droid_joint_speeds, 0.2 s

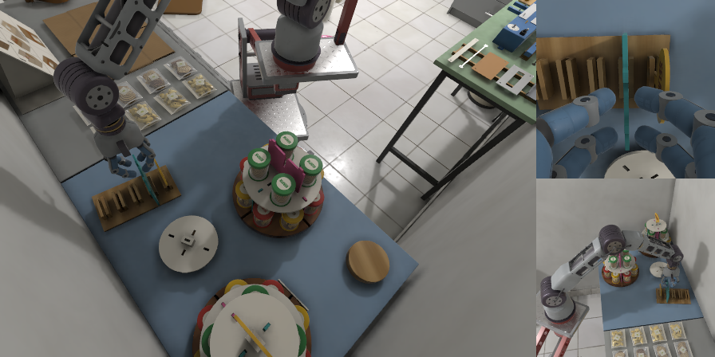R joints 51 45 79 1 55 -163, 706 -514 921, 1 0 -100, -37 93 -1, 14, tips 18 -15 146, 18 15 146, -18 15 147, -18 -15 146. Torso joints 399. Base. Camera 1131 -293 1543, -47 14 -87, 18 98 7

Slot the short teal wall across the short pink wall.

[0.00, 0.05, 0.02, 0.00, -0.07, 0.00, 0.89, 0.000, 0.000, 0.000, 0.000, 0.000, 0.000, 0.000, 0.000, 0.000, 0.000, 0.000, 0.000, 0.000, 0.000, 0.000, 0.00]
